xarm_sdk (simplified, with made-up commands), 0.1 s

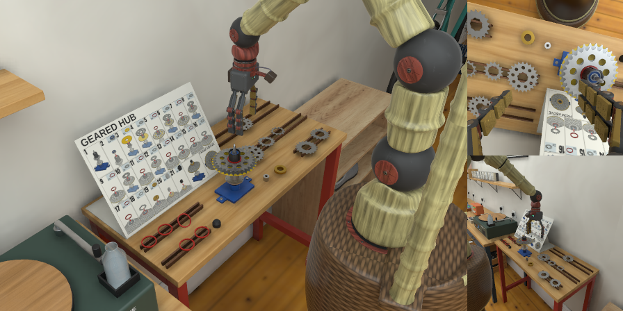R 491 -231 193, -1 1 -100, 3 100 1, 110. Base. Camera 55 821 919, 33 -73 -60, -91 -41 -1
arm.set_servo_cartesian([490.7, -230.6, 192.6, 179.5, -0.3, 178.4])
arm.set_gripper_position(710)
base.move(0.0, 0.0, 0.0)

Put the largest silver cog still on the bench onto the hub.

arm.set_servo_cartesian([494.1, -258.2, 179.2, 179.9, -0.3, 187.1])
arm.set_gripper_position(720)
base.move(0.1, 0.0, 0.0)
